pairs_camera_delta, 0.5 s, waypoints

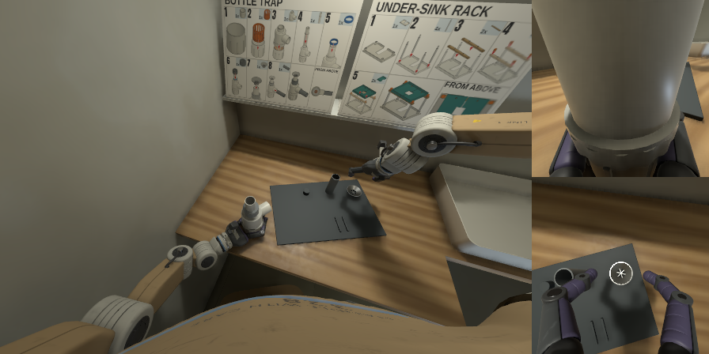R 363 -2 658, 10 21 97, 98 17 -14, 68, tips 0 -42 146, 0 42 147. L -10 149 667, 79 -42 43, 60 62 -51, 1, tips 0 14 140, 0 -4 141. Base. Camera 637, 0 -63 -77

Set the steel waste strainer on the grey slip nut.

R: position x=+6 y=+42 z=+55 rotation rx=+2.8 ry=-0.2 rz=-1.4 grip=-1 thumb thumb_x=+0 thumb_y=+0 thumb_z=+0 index index_x=+0 index_y=+0 index_z=+0 | L: position x=-1 y=+0 z=+0 rotation rx=+0.0 ry=+0.1 rz=-0.1 grip=-1 thumb thumb_x=+0 thumb_y=-20 thumb_z=-11 index index_x=+0 index_y=+15 index_z=-6 | base forward=+0 left=+0 turn_left=+0.0
